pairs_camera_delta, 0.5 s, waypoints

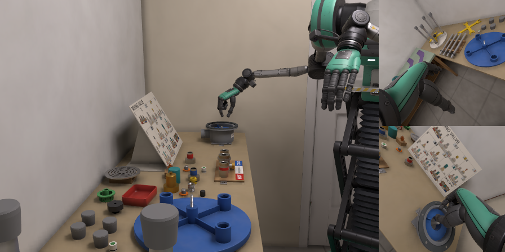R 176 -57 1795, -8 96 26, -96 -1 -26, 6, tips 15 31 125, 15 62 126, 6 43 74, -10 40 66, -21 39 59. L 374 -63 949, 2 97 23, 59 -19 78, 96, tips 15 12 123, 21 -106 124, 4 -106 125, -13 -107 122, -28 -104 102. Base. Camera 508, -2 -97 -23

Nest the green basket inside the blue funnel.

R: position x=-1 y=+0 z=-2 rotation rx=+0.1 ry=+0.0 rz=-0.1 grip=+1 thumb thumb_x=+0 thumb_y=-1 thumb_z=+0 index index_x=+0 index_y=-1 index_z=-1 middle middle_x=+0 middle_y=+0 middle_z=-1 ring ring_x=+0 ring_y=+0 ring_z=+0 little little_x=+0 little_y=+0 little_z=+0 | L: position x=-1 y=+1 z=-2 rotation rx=+0.1 ry=+0.0 rz=-0.1 | base forward=+72 left=+1 turn_left=-3.0
